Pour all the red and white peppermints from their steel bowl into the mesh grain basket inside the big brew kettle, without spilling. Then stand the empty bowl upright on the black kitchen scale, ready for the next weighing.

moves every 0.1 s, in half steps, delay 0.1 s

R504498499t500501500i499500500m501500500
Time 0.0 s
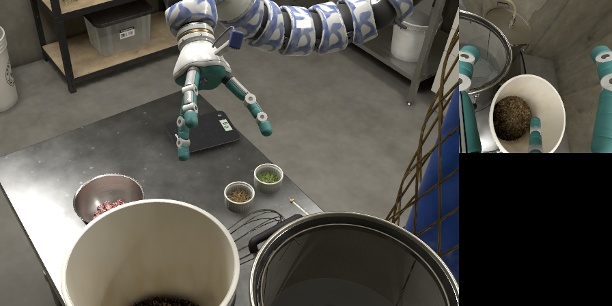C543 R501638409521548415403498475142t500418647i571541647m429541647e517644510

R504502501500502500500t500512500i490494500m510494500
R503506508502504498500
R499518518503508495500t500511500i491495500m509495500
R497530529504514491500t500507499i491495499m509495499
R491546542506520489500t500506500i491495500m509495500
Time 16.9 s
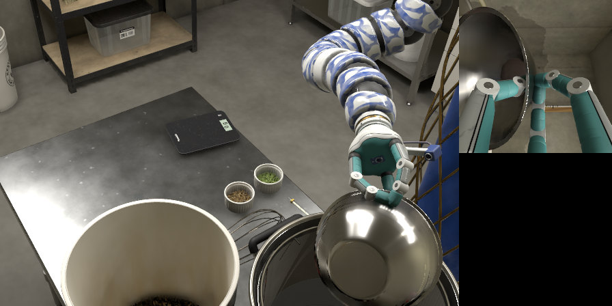C543 R564648387495498400451413504000t500490643i509500642m501504638e559677517

R514512522469490520500e505542530
R514510520469492520500e510548523
R513510518473494517500e509542517
R511512516476494515500i474490480e508542511
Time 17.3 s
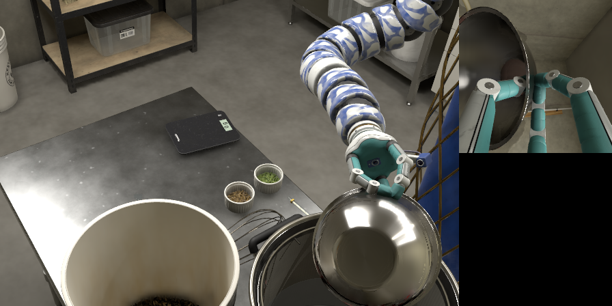C543 R566649391502480402460410517000t500490643i509500642m501504638e559683523

R512506512482496511500e507530507
R505504507485498507500e507524503
Re502508500
R502500500496500503500m515486485e500502500
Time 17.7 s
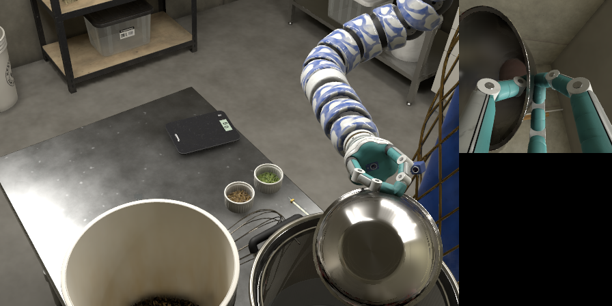C543 R568651393506470405466410526000t500490643i509500642m501504638e561689525

hold
hold
hold
hold
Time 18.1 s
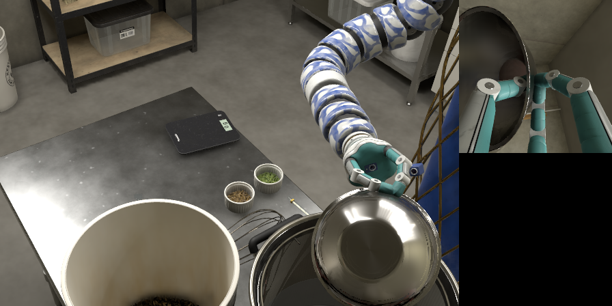C543 R567651394507469405467410527000t500490643i509500642m501504638e561689525

Rt500520487
hold
hold
hold
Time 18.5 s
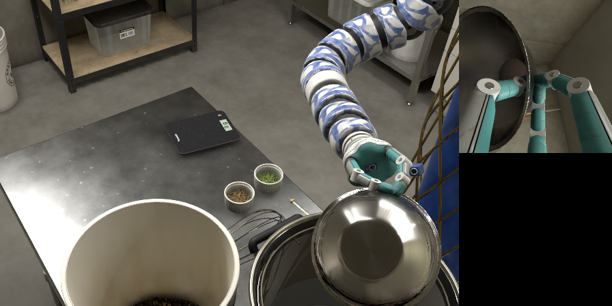C543 R567651393507469405467410527000t500490643i509500642m501504638e561689525

hold
hold
hold
hold
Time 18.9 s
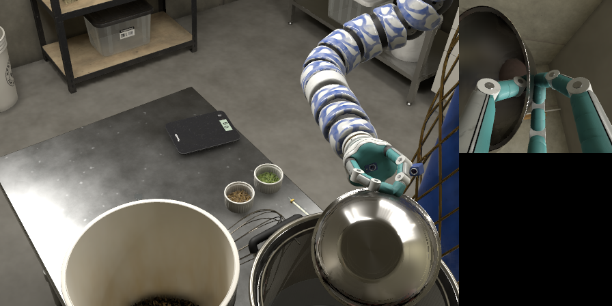C543 R567651394507469405467410527000t500490643i509500642m501504638e561689525

hold
hold
hold
hold
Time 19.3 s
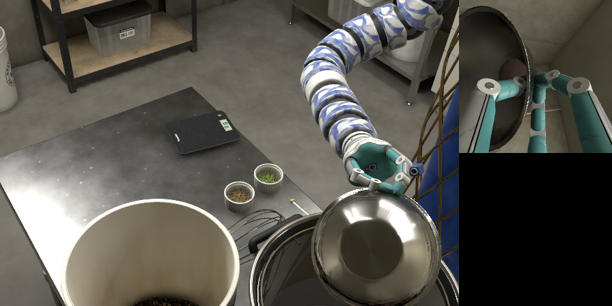C543 R567651394507469405467410527000t500490643i509500642m501504638e561689525

hold
hold
hold
hold
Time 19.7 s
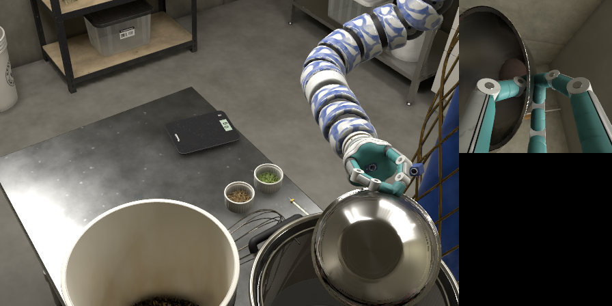C543 R567651394507469405467410527000t500490643i509500642m501504638e561689525

hold
hold
hold
hold
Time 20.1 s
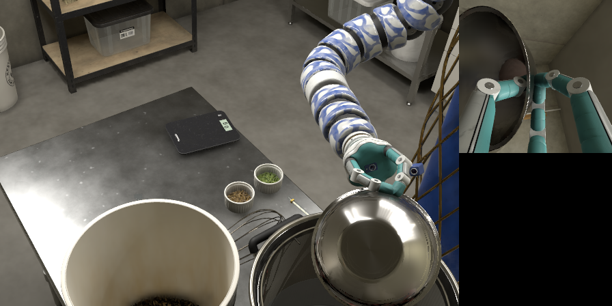C543 R567651394507469405467410527000t500490643i509500642m501504638e561689525

hold
hold
hold
hold
